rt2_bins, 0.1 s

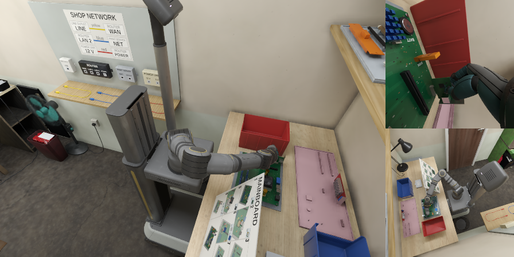R 489 147 63, 52 23 -83, -7 97 23, 0, tips 10 38 102, 20 44 106, 5 45 106. Base. Camera 317 -535 839, -25 68 -69, 95 32 -3

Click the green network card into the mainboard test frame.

0 128 128 129 128 128 128 255 128 128 128 128 128 128 128 128 128 128 128 128
